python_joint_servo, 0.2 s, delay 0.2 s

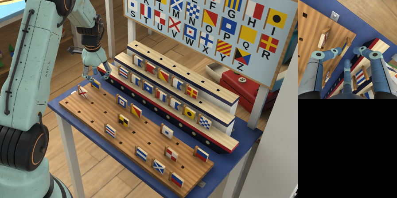R joints -29 28 104 -7 35 34, 425 251 845, 7 5 -100, 100 0 7, 35, tips 0 -25 147, 22 13 146, -22 13 147. Torso joints 214. Base. Camera -236 -592 1733, 55 47 -69, 67 -74 2
arm.servo_j([-0.504, 0.481, 1.812, -0.127, 0.607, 0.595])
arm.gripper.move(0.035)
arm.move_thumb(0.000, -0.025, 0.147)
arm.move_index(0.022, 0.013, 0.146)
arm.move_middle(-0.022, 0.013, 0.147)
torso.move(0.214)
base.move(0.000, 0.000, 0.000)

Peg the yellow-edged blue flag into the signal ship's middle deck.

arm.servo_j([-0.503, 0.490, 1.814, -0.126, 0.596, 0.594])
arm.gripper.move(0.029)
arm.move_thumb(0.000, -0.019, 0.147)
arm.move_index(0.017, 0.010, 0.147)
arm.move_middle(-0.017, 0.010, 0.147)
